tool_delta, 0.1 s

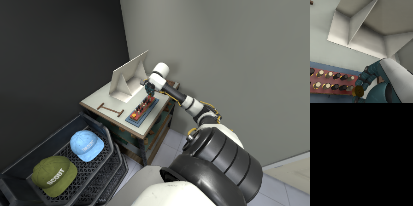R -21 475 545, 10 99 -5, -58 10 81, 17, tips 15 31 124, 23 63 125, 6 62 125, -10 42 56, -22 42 51. Base. Head -46 45. Camera 603, 1 72 69, 100 -1 0

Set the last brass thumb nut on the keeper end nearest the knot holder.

R496512498499500481485t501513496i499493498m500495498r500500500l501499500 B500500500
